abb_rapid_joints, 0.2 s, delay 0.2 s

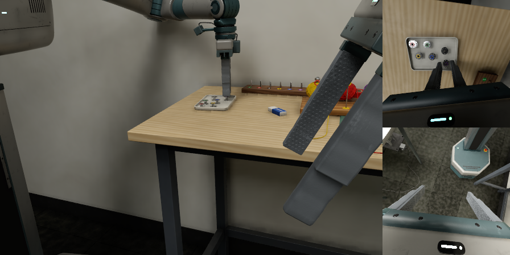R joints 88 37 -97 59 -75 108 -152, 639 -368 142, -47 2 -88, 8 100 -2, 128. L joints 51 64 -62 112 73 -89 44, 513 403 34, 0 0 -100, -1 100 0, 26. Torso joints 715. Base. Camera 593 -671 289, -18 93 -33, 98 17 -6
T_ROB_R: MoveAbsJ [88.1,36.6,-96.5,58.7,-75.5,107.9,-152.0], vmax, fine, tool0;
T_ROB_R: g_MoveTo 128.0;
T_ROB_L: MoveAbsJ [51.4,64.5,-62.1,112.0,72.6,-88.6,44.1], vmax, fine, tool0;
T_ROB_L: g_MoveTo 26.0;
Set_torso [715.5];
Set_base [0.0,0.0,0.0];

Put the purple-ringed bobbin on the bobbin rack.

T_ROB_L: MoveAbsJ [50.2,64.1,-62.5,111.5,71.4,-87.2,44.0], vmax, fine, tool0;
Set_base [-0.1,0.2,0.0];
